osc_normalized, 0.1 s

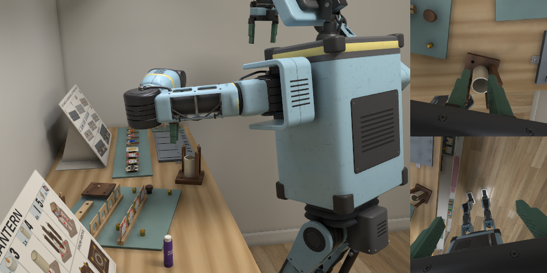R 417 -113 491, 0 0 -100, 0 -100 0, 110. L 408 310 163, 0 0 -100, 73 -68 0, 27. Base. Camera -634 963 578, 76 -57 -31, -60 -80 1

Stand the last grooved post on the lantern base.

[0.000, 0.000, 0.000, 0.000, 0.000, 0.000, -1.00, -0.043, 0.139, 0.003, 0.000, 0.000, 0.000, 0.51, 0.000, 0.000, 0.000]
